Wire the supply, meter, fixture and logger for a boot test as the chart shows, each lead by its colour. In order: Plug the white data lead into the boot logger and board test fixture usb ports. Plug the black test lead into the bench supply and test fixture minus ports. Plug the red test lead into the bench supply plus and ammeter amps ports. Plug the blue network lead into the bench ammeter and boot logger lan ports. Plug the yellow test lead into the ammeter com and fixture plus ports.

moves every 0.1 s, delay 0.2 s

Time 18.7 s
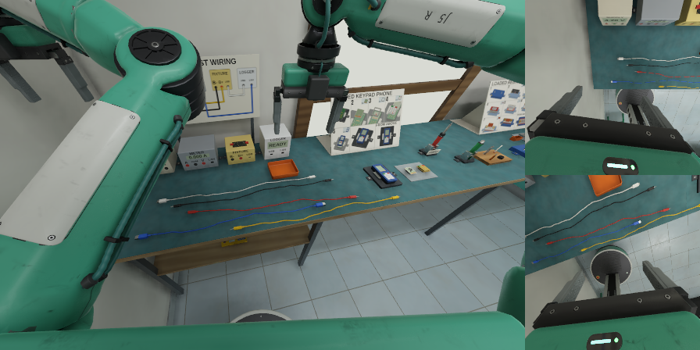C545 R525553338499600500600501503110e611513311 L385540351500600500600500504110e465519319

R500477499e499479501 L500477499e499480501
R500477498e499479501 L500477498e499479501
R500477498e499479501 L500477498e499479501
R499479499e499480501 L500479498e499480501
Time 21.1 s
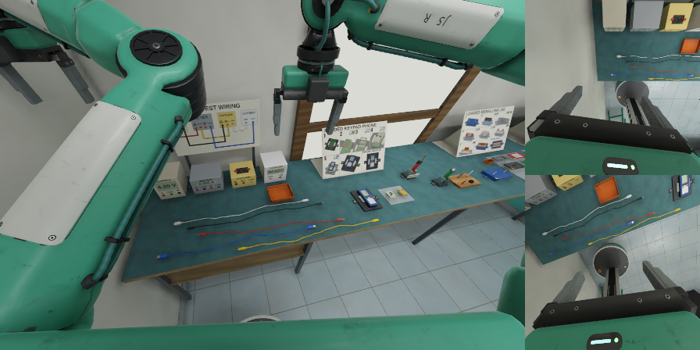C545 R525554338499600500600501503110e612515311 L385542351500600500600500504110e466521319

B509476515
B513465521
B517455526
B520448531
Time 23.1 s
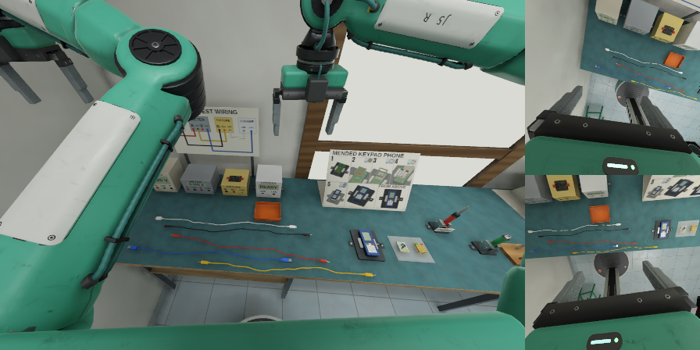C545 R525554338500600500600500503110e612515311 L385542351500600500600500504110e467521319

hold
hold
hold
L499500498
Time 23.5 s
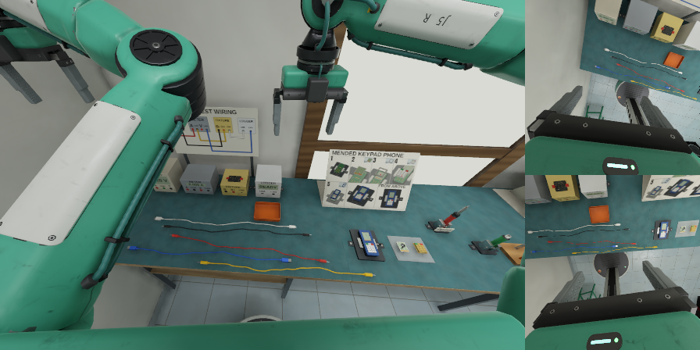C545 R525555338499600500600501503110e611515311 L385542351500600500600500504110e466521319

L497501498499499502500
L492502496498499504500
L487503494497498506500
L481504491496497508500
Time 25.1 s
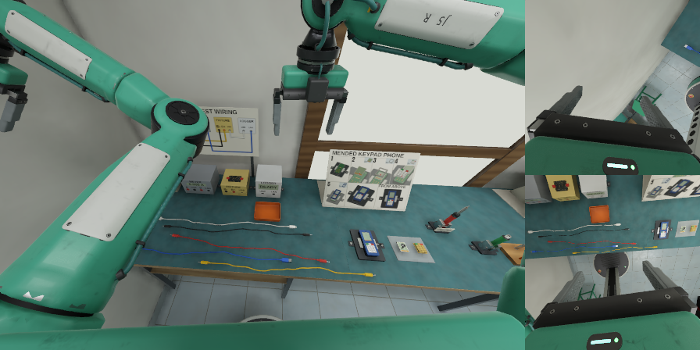C545 R525554338499600500600501503110e611515311 L347537331435560453569572497110e457553329

L495452498470501530500
L504448508467502531500
L514448519465504531500
L524448530463504531500
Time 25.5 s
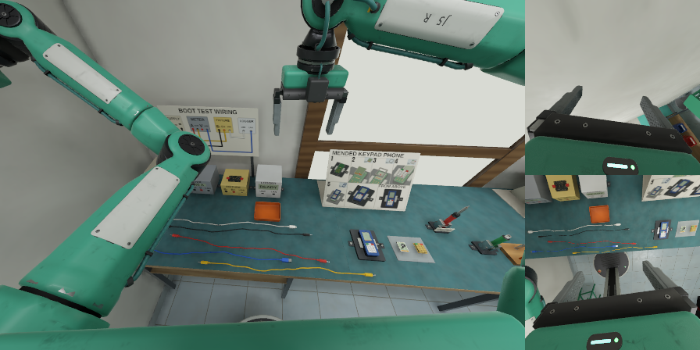C545 R525554338499600500600501503110e612515311 L342518328420505440534586462110e452574328

L532448539461504532500
L537451544459505532500
L538458543461505530500
L538465540464505528500e453539481
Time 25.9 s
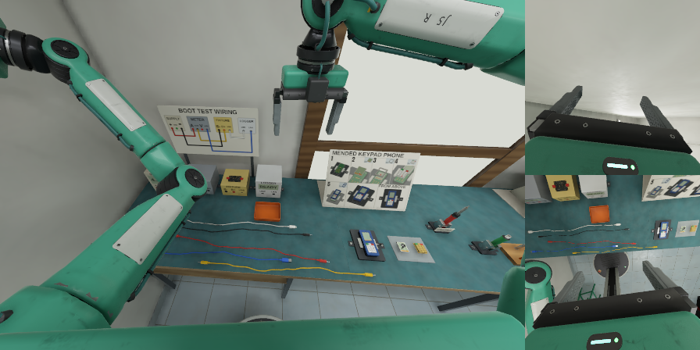C545 R525554338499600500600501503110e611515311 L353496343429441461496558419110e443597323

L537472537466504526500
L538480535467503525500
L539489533467502524500
L540499533467501523500
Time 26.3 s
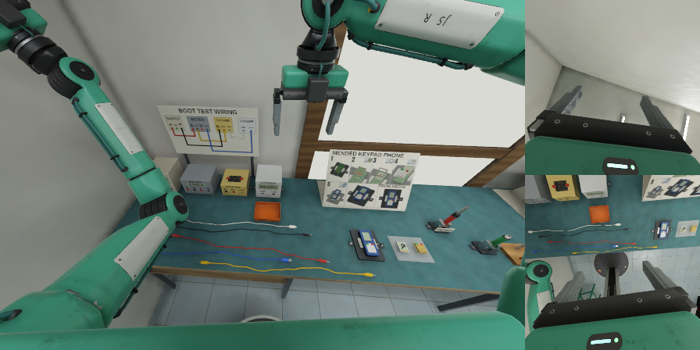C545 R525554338499600500600501503110e612515311 L370483361459409506477504403110e425610316

L539509533466500522500
L537520533466499520500
L533529532466497519500
L531539533465494518500e456497480
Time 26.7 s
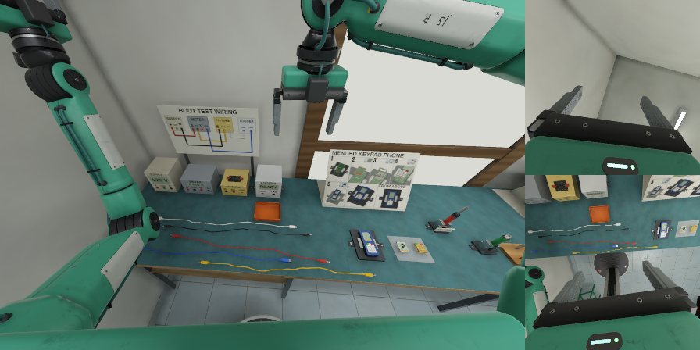C545 R525555338499600500600501503110e612515311 L386485376487415551484451414110e405614307

L529549535465491517500e461494482
L527558537466488517500e471492487
L528567539466484518500e482491494
L528572538469481519500e490492499
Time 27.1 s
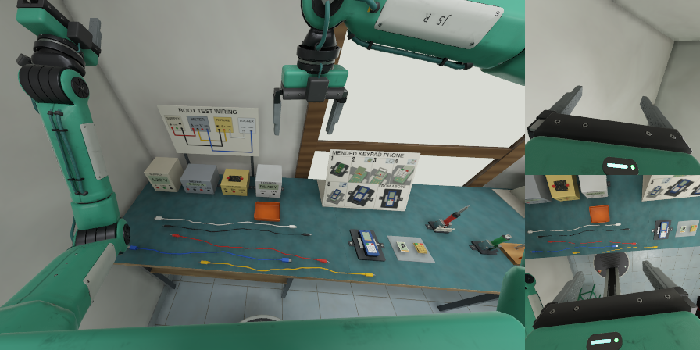C545 R525554338499600500600501503110e612515311 L398504391497449586509414449110e390613300

L527568531474481520500e497493503
L524563522478481520500e501494505
L519555512482481519500e503495506
L515549505486481518500e503496506
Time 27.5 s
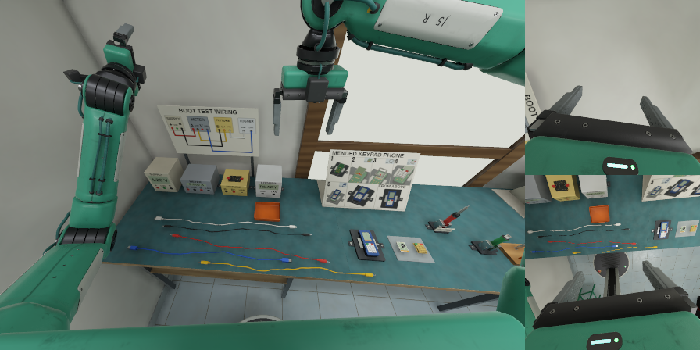C545 R525555338499600500600501503110e612515311 L409534406480486597542409495110e388610300

L512544500489482518500e504497505
L510541495491483517500e503498503
L508541493492484515500e502499502
L505544491493486512500e501502500
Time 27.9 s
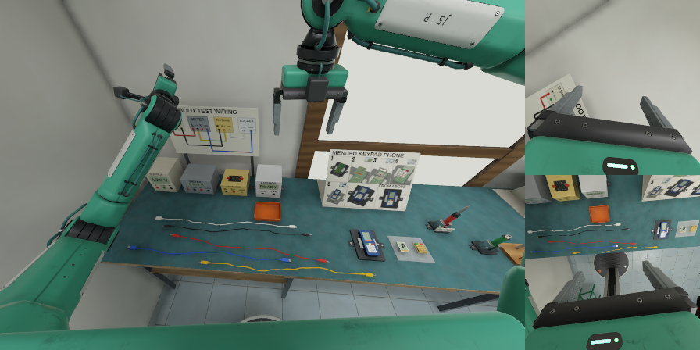C545 R525554338499600500600501503110e612515311 L415555408456495590562426526110e389609301

L502550490493488509500e500505496
L498558488492489506500e498507493
L495564487492491504500e497509490
L492568485492492502500e496512488
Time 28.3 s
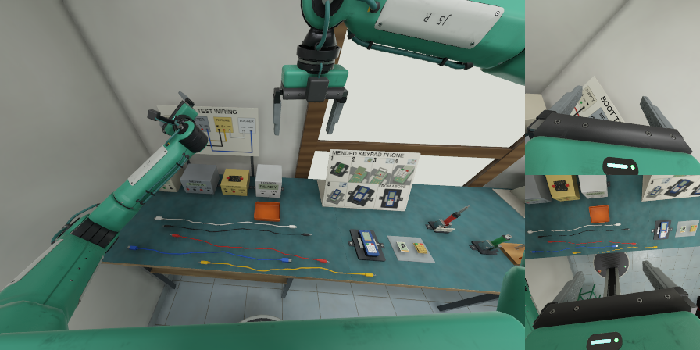C545 R525554338499600500600501503110e611515311 L417576405440495580566441547110e388611299

L491567484492494501500e495512487
L490561484493495500500e496511487
L490551484494495499500e497509489
L492539486495496499500e498506492
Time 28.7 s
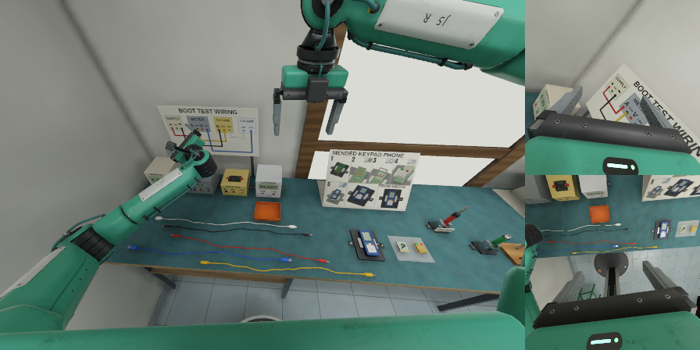C545 R525554338499600500600501503110e612515311 L413604399431502573562449560110e385616293

L494527489496497499500e499505495
L497515493e500503497
L499507496
hold
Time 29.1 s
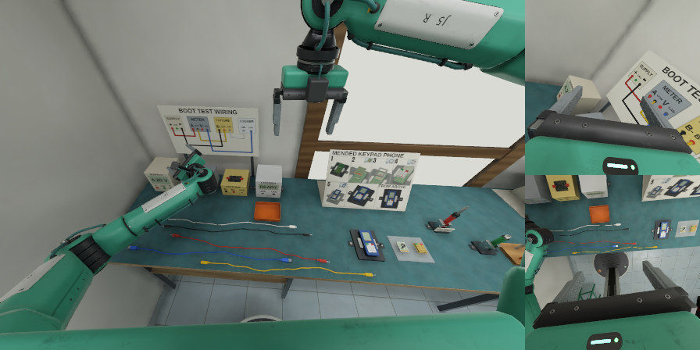C545 R525554338499600500600501503110e612515311 L410620394428507569558453566110e384618290

hold
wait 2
L501498499
L501497498
hold
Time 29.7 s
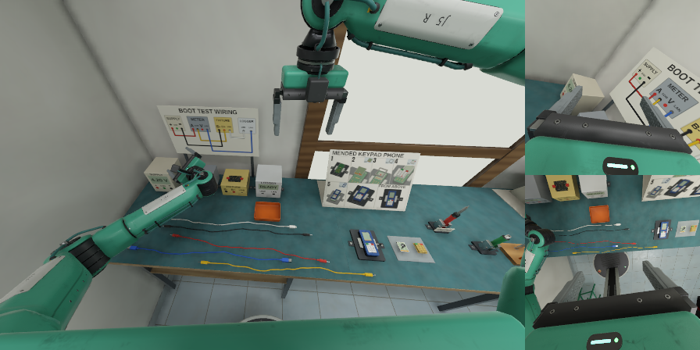C545 R525555338499600500600501503110e612515311 L410621393428507569558453566110e384618290

hold
hold
R501508500501503500497 L498503497498500500497
R501517501502507500491 L496507495496499499491
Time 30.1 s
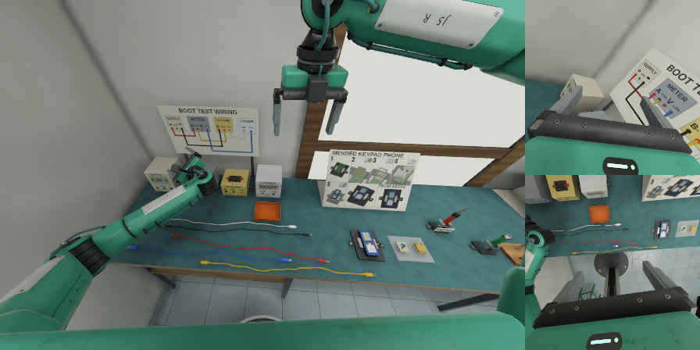C545 R525555338499600500600501503110e612515311 L410620393428507569558453566110e384618290

R502529503503512500500 L493512493493499497500
R503538504504516500492 L490516491491498496493
R503545505505518499500e503512504 L487520489489498495500
R503545506505518499493e500510505 L486522488489497494492
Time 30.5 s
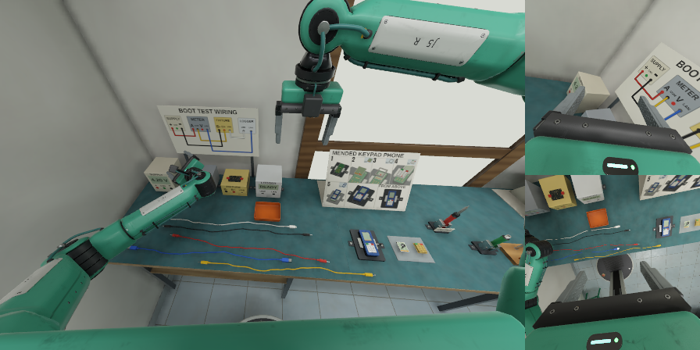C545 R525566340500600504599500487093e613519312 L407626391427516566555457571094e382619288

R502545505505518499500 L485523487488497494500
R503546505505518498493 L486523487488497493493
R503546505505518498500 L487522487489497492500e495501495
R503546506505519498493 L486522487489496492492e495500495
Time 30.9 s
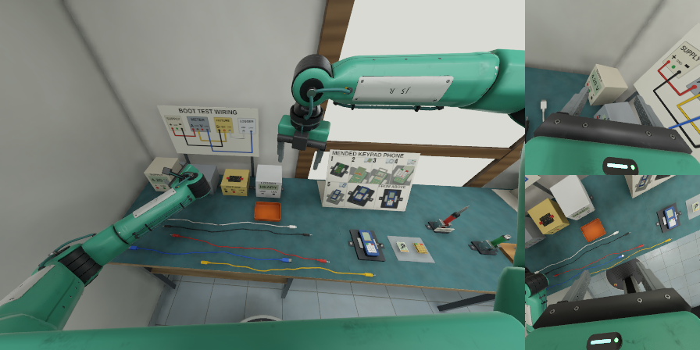C545 R526586343504599510592500461079e613524315 L401636386427534559549465580079e380620284

R503546505505519498500 L486522488489496492500e497501496
R503546505505519497493 L486522488489496492493e498502495
R503546505504518497500 L487522488490495492500e499502495
R503545506504518497493 L487521488491495491493
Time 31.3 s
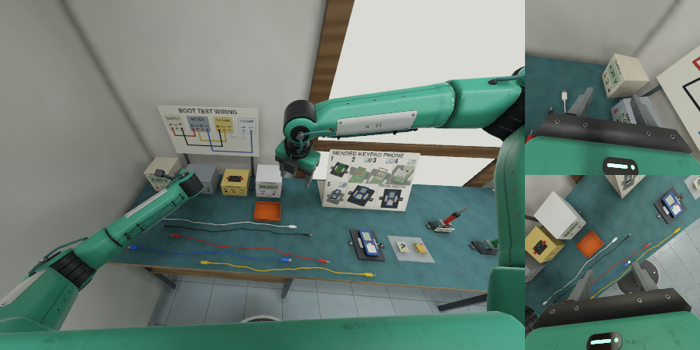C545 R528606346512598514577500437065e609531320 L395645381429551548540474588064e377620281

R503546505504518496500 L487521488490495491500
R503545505503518496493 L487520488490495491493
R503546505503518496500e480523513 L488521488491495490500
R503546505503519496493 L488520488492494490494
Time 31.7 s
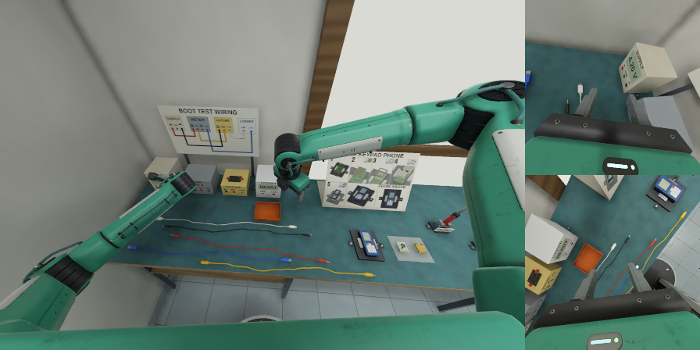C545 R529627349521597514557500418051e602540326 L389655376434566534530482594050e377622278

R503545505503519496500 L487519488492494491500
R503545505502518496493 L488519488492494490493
R503546505502518496500 L489520489492494490500
R503546505502518496493 L489520489493494490494e500500499
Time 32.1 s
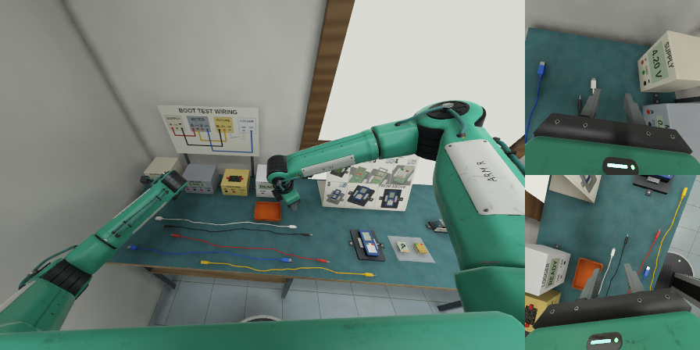C545 R530646351531595510533499405037e593552330 L384664372442579520520490597037e376623276

R503546506502518495500 L489523489494494490500
R503546505501518495495 L489525489494494490497
R503548503501515496500 L492527491495495492500
R502546503501511498500 L495525495497497495500
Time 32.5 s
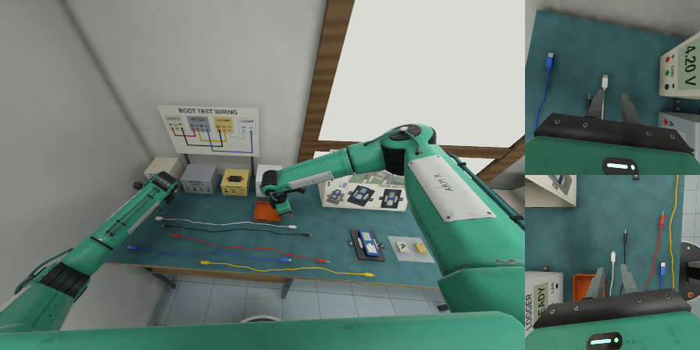C545 R531667354540592502505499400025e584567333 L379675367453588507510497599028e376624274

R502534501501507499500 L499519497
R501520500 L501511498500499499500
R501510499 L501505498
R501506499500500500500 L501502499500500500500
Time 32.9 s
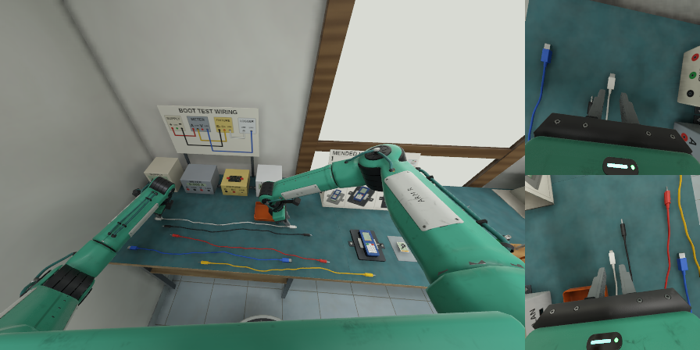C545 R531682355542591497494500400025e579578332 L377683366458591503507500600028e378626274

L500500499
hold
hold
hold
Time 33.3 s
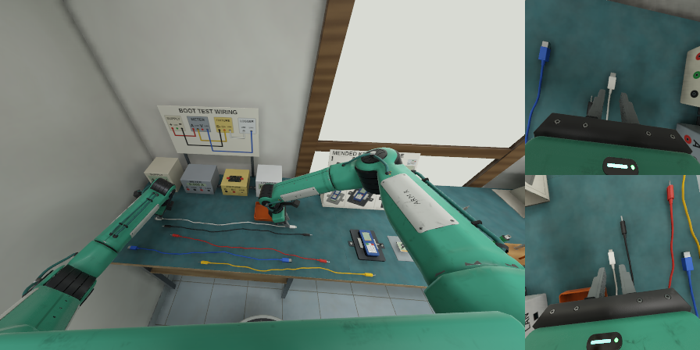C545 R531684355542590497493500400025e578579332 L377684366458591503507500600028e379626274

hold
hold
R502499498
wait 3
R506504499 L497503499
R511509499500500500497e502503499 L492509499500500500497
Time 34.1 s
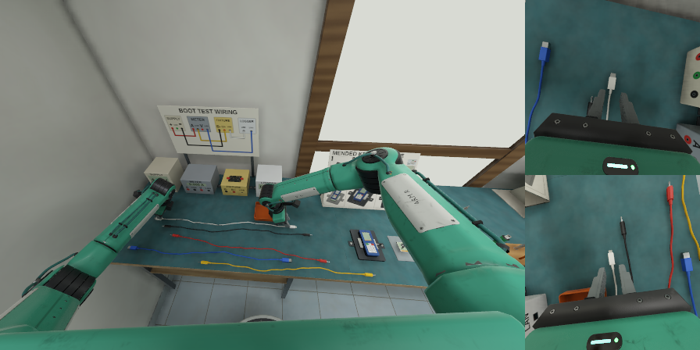C545 R532684355542590497494500400025e578579332 L377684366458591503507500600028e379626274

R515515498 L488514498
R515517499 L487516498500499500500
R511516498 L491514499
R506511499 L496510499
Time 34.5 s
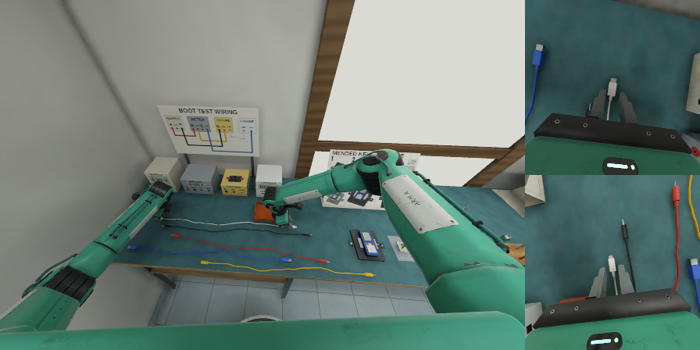C545 R537690355543590497494500400022e580581331 L372690366458591502506500600025e379627273

R502506499 L499505499
hold
hold
R501501499500501501478 L501500499500500500475
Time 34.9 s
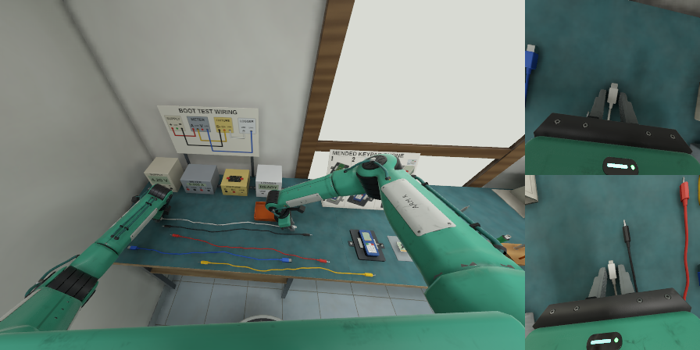C545 R538693355543590497493500400022e580583331 L370693366458591502506500600025e380627274

hold
hold
hold
hold
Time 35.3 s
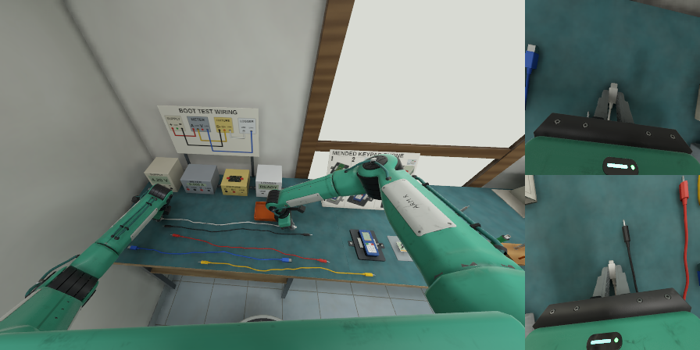C545 R538693355542591497493500400012e581583331 L371693366458591502506500600015e380627274

hold
R501493499 L500490500
R501485499500499500500 L503480500501501500500e493493502
R501473500500497500500 L514470502501505500500
R502467501500494500500 L528467503500509500500
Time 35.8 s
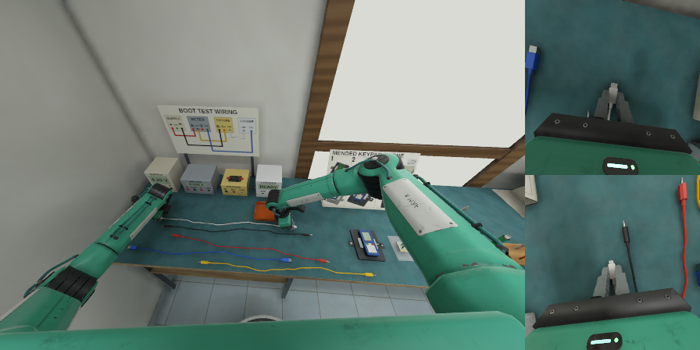C545 R538690354542591497493500400012e582581330 L371689366458591503506500600015e378626273

R503471502500489500500 L541471505500514501500
R504478503500486500500 L551478507500517501500
R504484504500484499500 L555485507500518500500
R503487505500484499500 L556487507500519500500e512502513
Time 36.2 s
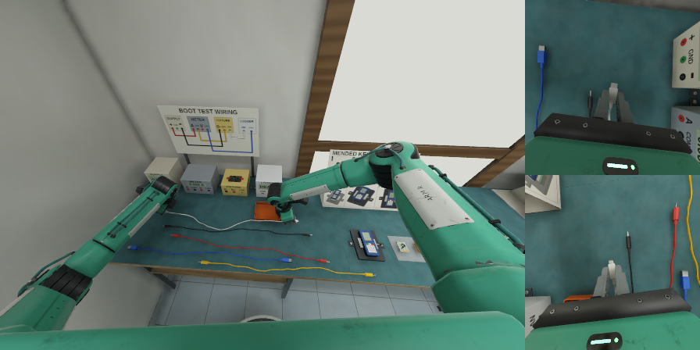C545 R539679356542591503508500400012e586572332 L387678368459590511525500597015e378625275

R503489504500484500500 L555489505500519500500e512501514
R503490503500484500500 L556491504500519500500
R503492504500484500500e509496498 L557493504500520499500
R503494504500484500500e514502496 L556495504500519500500
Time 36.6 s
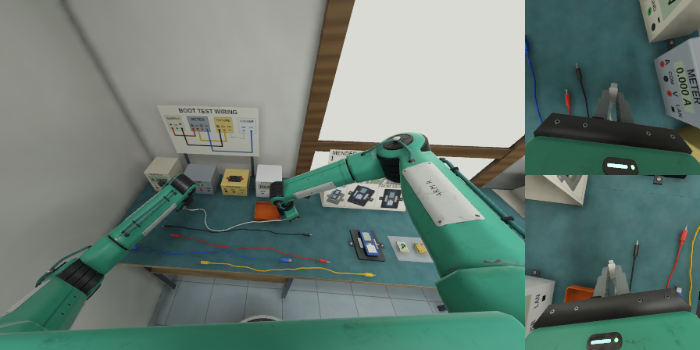C545 R540674358540591513532500405012e588567332 L411674371463590522551500586015e383627279

R504495504500484500500e513503496 L556497503500519500500
R503497504500484500500e508496498 L558498502500519500500
R503498503500484500500e505495499 L556499502500520499500
R502498503500484500500e512502496 L556501501500520500500
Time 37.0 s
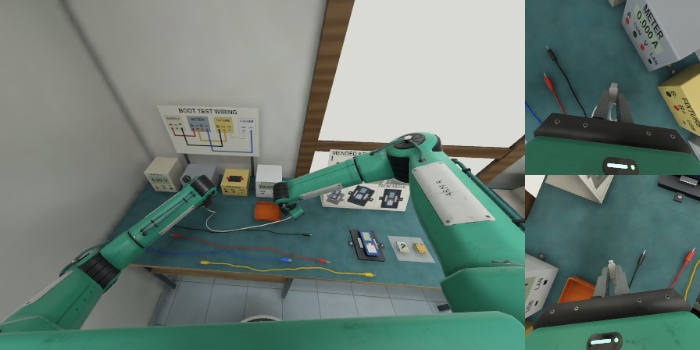C545 R541672360536591522553500415012e592566330 L434673373471591531573500568015e391628285

R502498504500484500500e516507494 L556500501500519500500
R504499504500484500500e513504495 L556500501501519500500
R503500503500484500500 L556501501500519499500
R502499503500484500500 L555500502500519499500
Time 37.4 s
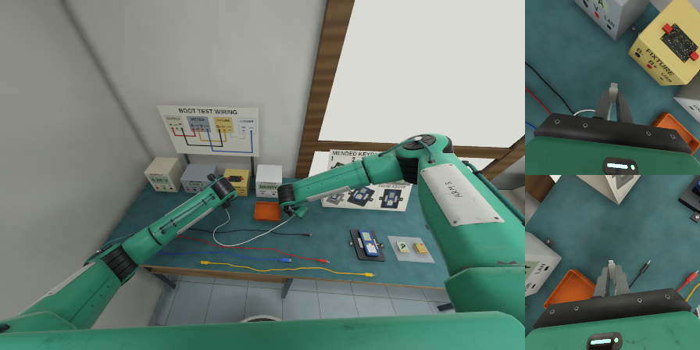C545 R542672362530591530572500431012e598567328 L458674374481591538590501544015e401630290

R502498504500484500500e512501495 L555500502500519500500
R502498504500484501500e517508492 L555501501501520500500
R503499503500484501500 L555503505501519499500
R503499503500484500500 L554508510500518499500e534494517
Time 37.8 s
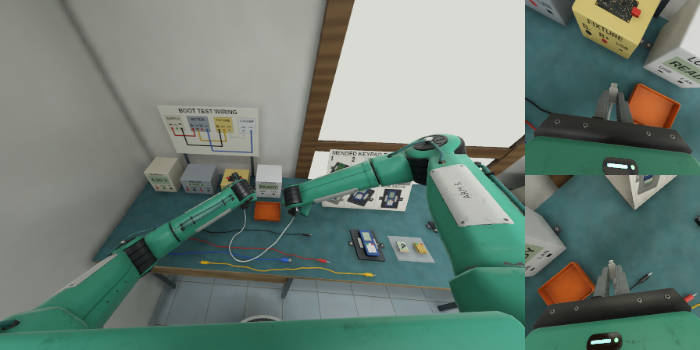C545 R543671364521591536586500450012e603567326 L482674375492591542599501517015e412630296

R502499504500485500500 L542515520500514500500
R501499503500487500500 L529520527500510500500
R501499502500491500500 L516517523500506499500
R500498500500495500500 L506511514501502499500
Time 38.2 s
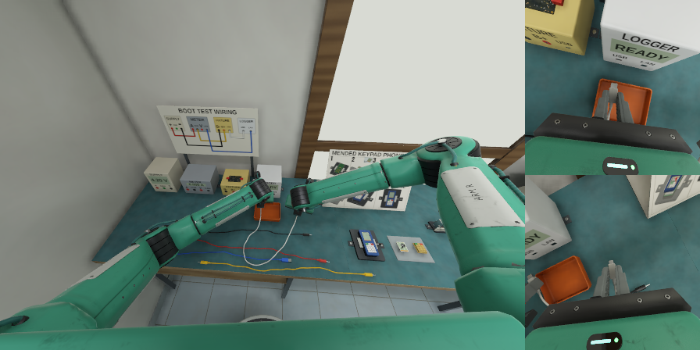C545 R544672366512591540596500470012e607565324 L500681384501591542600501495015e427627303

R499498499500497500500 L499506508
L499503504
R499499500501499500500 L499500502
hold
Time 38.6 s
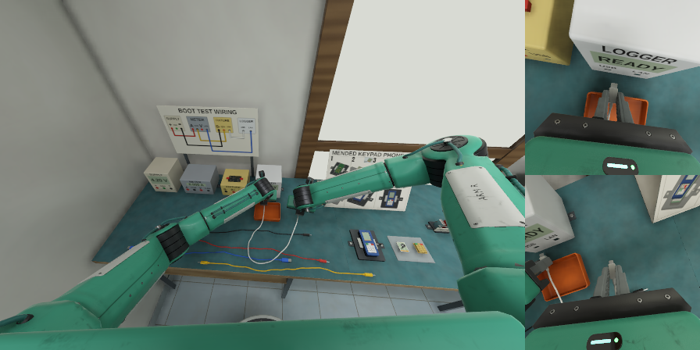C545 R544671366510591540597500476012e608565324 L502685388503591542600500493015e431626304

hold
R500499498
hold
hold
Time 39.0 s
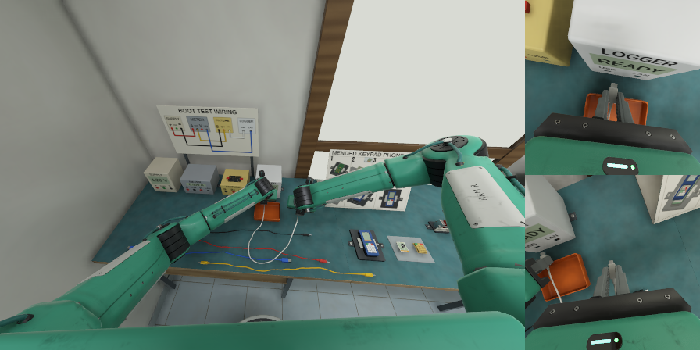C545 R544671366510591541597500476012e608565324 L502685389503591542600500493015e431626304

hold
hold
R499499499
R497499499 L498500499
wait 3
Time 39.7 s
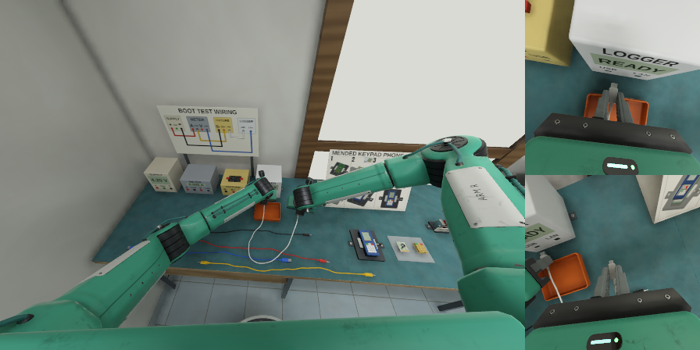C545 R543671366510591541597500476012e608565324 L502685389503591542600500494015e431626304

L496500503
L493501507499500500500
L491502509
L491503508
L494502507500500501500
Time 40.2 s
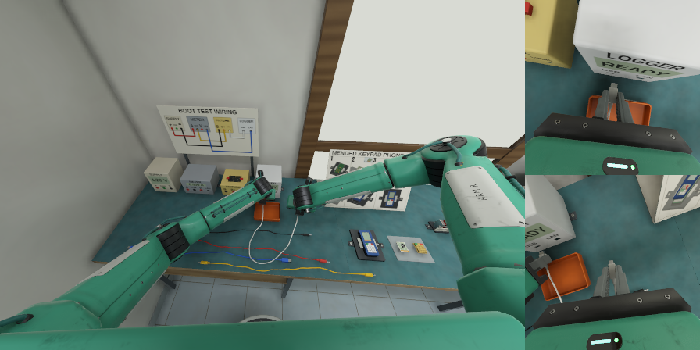C545 R543671366510591541597500476012e608565324 L500686391503591541600500494015e431625305

L497500507
L499499507
L499499507
L500498509
